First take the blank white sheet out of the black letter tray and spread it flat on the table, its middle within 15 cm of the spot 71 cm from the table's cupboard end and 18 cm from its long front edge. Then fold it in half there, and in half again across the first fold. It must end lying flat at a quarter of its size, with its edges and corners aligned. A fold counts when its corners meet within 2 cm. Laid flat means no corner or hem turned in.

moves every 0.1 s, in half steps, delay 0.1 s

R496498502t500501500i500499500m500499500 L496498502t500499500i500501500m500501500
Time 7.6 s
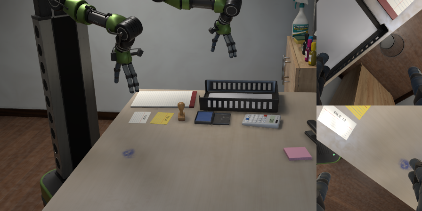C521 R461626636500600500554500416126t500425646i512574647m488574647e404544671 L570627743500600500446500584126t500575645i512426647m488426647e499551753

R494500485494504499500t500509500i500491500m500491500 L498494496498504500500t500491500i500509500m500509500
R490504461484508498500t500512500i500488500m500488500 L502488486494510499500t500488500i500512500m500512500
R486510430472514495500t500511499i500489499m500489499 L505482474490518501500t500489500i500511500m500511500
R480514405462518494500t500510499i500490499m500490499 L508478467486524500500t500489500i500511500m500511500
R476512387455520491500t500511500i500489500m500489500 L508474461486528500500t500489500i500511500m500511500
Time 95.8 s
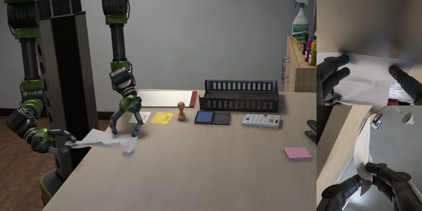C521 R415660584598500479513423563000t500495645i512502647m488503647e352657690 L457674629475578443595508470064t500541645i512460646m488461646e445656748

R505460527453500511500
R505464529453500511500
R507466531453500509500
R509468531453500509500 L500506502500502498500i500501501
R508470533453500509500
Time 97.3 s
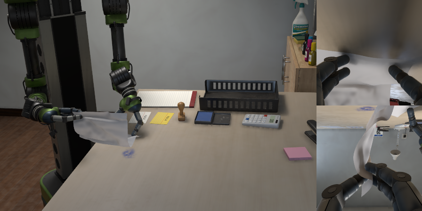C521 R420644603598500479521511597000t500495645i512502647m488503647e349659714 L457674629475578443595508469064t500541645i512460646m488461646e445656748

R503496510
R501498506
hold
hold
hold
hold
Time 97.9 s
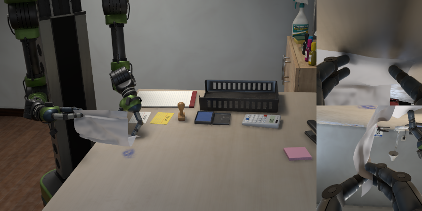C521 R420643604598499479521517596000t500495645i512502647m488503647e348659716 L457674629475578443595508469064t500541645i512460646m488461646e445656748

L500508502502500500500
R500498502498500502500 Li500502501
hold
hold
R500498500500500500500
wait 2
R502500502 Lt500500501
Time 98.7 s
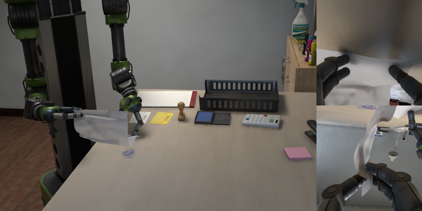C521 R420643604598499479521517596000t500495645i512502647m488503647e348659716 L457674629475578443595509469064t500541645i512460647m488461646e445656747

hold
R502500504498500500500 Lt500501501i500502500
R501498508494500501500
R500498514488500503500 L500508502
R502498520483502504500 Lt500501500
R503500525477502505500
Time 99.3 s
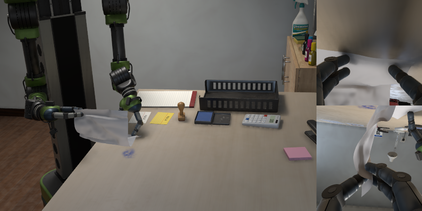C521 R420643606598499479521522595000t500495645i512502647m488503647e348659717 L457674629475578443595508470064t500541646i512460647m488461646e445656748

R505500529473504507500
R504500533469504507500
R504500537467504508500
R506502539463504508500
R507506541459504509500
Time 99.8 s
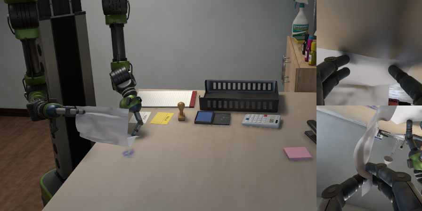C521 R421643612597500476521542588000t500495645i512501647m488503647e346658723 L457674629475578443595508470064t500541646i512460647m488461646e445656748

R508510539456502511500 Lt500502500
R508514539456502511500
R508518539456500511500
R510522537454500511500
R510524535454500511500
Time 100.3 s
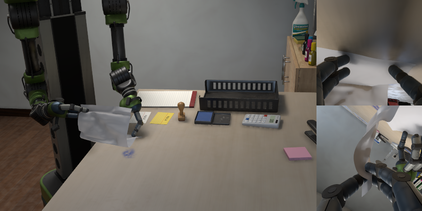C521 R423646621597500475518569571000t500495645i512501647m488503647e344657728 L457674629475578443595508469064t500541646i512460647m488461646e445656747

R510528535456500511500
R508528533458500511500 Li500503500
R507530529460500512500
R505528525463500510500
R506528521467500508500
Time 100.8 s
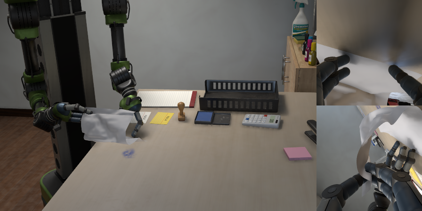C521 R424652627597500475512588546000t500495645i512501647m488503647e343657730 L457674629475578443595508469064t500541646i512460647m488461646e445656747

R504524519471500507500 Lt500502500
R504520515475500507500
R503516512479498506500
R503514510483498504500
R503510508488498503500
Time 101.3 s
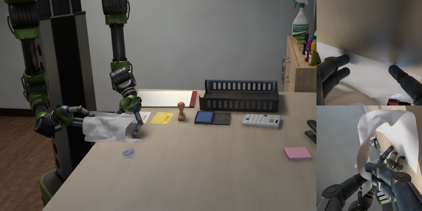C521 R425657631597500475507596527000t500495645i512501647m488503647e343657729 L457674629475578443595508469064t500541645i512460647m488461646e445656747

hold
R502502502498500502500 Li500502500
hold
hold
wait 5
L504498517t500511500i500493500m500491500
